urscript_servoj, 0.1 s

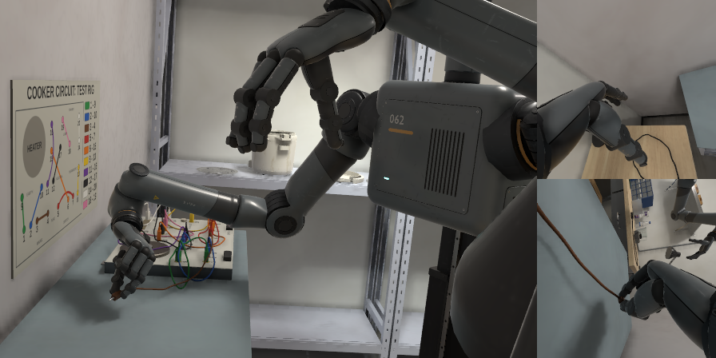R joints 12 27 21 85 86 -98 -124, 546 -340 56, 58 38 -72, -33 92 22, 0, tips 14 39 123, 24 57 125, 6 45 64, -13 42 57. L joints 64 70 -31 124 71 -97 60, 548 183 416, 0 0 -100, -100 0 0, 96, tips 17 13 122, 29 -106 123, 6 -107 125, -18 -107 121. Torso joints 733. Base. Camera 878 640 468, -55 -82 -17, -84 54 8
servoj([0.2023, 0.4789, 0.3645, 1.4844, 1.5082, -1.7040, -2.1614]) # right
rq_move(255) # right
set_thumb([0.014, 0.039, 0.123]) # right
set_index([0.024, 0.057, 0.125]) # right
set_middle([0.006, 0.045, 0.064]) # right
set_ring([-0.013, 0.042, 0.057]) # right
servoj([1.1099, 1.2292, -0.5394, 2.1672, 1.2411, -1.6966, 1.0493]) # left
rq_move(0) # left
set_thumb([0.017, 0.013, 0.122]) # left
set_index([0.029, -0.106, 0.123]) # left
set_middle([0.006, -0.107, 0.125]) # left
set_ring([-0.018, -0.107, 0.121]) # left
set_torso([0.733])
set_base([0.000, 0.000, 0.0000])

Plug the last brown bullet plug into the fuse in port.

servoj([0.1656, 0.5265, 0.4218, 1.6151, 1.5948, -1.7271, -1.9554]) # right
set_thumb([0.022, 0.054, 0.118]) # right
set_index([0.023, 0.038, 0.117]) # right
set_ring([-0.013, 0.042, 0.056]) # right
servoj([1.1053, 1.2315, -0.5388, 2.1695, 1.2394, -1.6937, 1.0488]) # left
set_torso([0.734])
